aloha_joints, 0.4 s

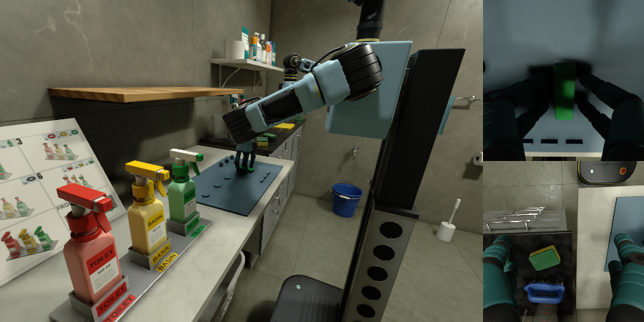R joints 154 90 -139 128 -81 102 129, 348 -348 254, 0 0 -100, 0 100 0, 112, tips 19 -66 131, 19 66 131, -19 66 131, -19 -66 131. L joints 61 10 -84 84 -118 88 -15, 428 -26 23, 0 0 -100, 3 -100 0, 35, tips 19 25 131, 19 -26 131, -19 -26 131, -19 26 130. Torso joints 773. Base. Camera 70 795 376, 39 -86 -34, -90 -43 4
[1.070, 0.178, -1.467, 1.463, -2.065, 1.528, -0.267, 0.31, 0.019, 0.025, 0.131, 0.019, -0.026, 0.131, -0.019, -0.026, 0.131, -0.019, 0.026, 0.130, 2.686, 1.575, -2.419, 2.232, -1.407, 1.783, 2.247, 1.00, 0.019, -0.066, 0.131, 0.019, 0.066, 0.131, -0.019, 0.066, 0.131, -0.019, -0.066, 0.131, 0.773, 0.000, 0.000, 0.000]

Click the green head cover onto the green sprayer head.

[1.070, 0.178, -1.467, 1.464, -2.066, 1.527, -0.267, 0.24, 0.019, 0.021, 0.131, 0.019, -0.021, 0.131, -0.019, -0.022, 0.131, -0.019, 0.022, 0.130, 2.686, 1.575, -2.419, 2.232, -1.407, 1.783, 2.247, 1.00, 0.019, -0.066, 0.131, 0.019, 0.066, 0.131, -0.019, 0.066, 0.131, -0.019, -0.066, 0.131, 0.773, 0.000, 0.000, 0.000]
